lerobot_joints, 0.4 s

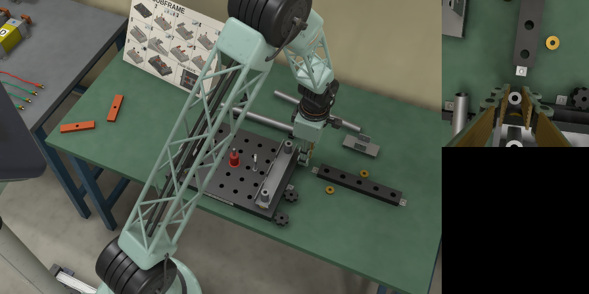R joints 37 38 118 -1 24 -107, 567 -404 51, 0 0 -100, -95 32 0, 23. Torso joints 92. Base. Camera -335 -282 1368, 57 10 -82, 12 -99 -4
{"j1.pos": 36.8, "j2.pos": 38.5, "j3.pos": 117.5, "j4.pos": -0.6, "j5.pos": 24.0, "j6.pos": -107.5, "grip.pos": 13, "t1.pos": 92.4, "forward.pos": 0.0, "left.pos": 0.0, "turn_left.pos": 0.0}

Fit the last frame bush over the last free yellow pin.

{"j1.pos": 36.7, "j2.pos": 35.1, "j3.pos": 117.1, "j4.pos": -0.5, "j5.pos": 27.8, "j6.pos": -107.4, "grip.pos": 7, "t1.pos": 92.5, "forward.pos": 0.1, "left.pos": 0.1, "turn_left.pos": 0.0}
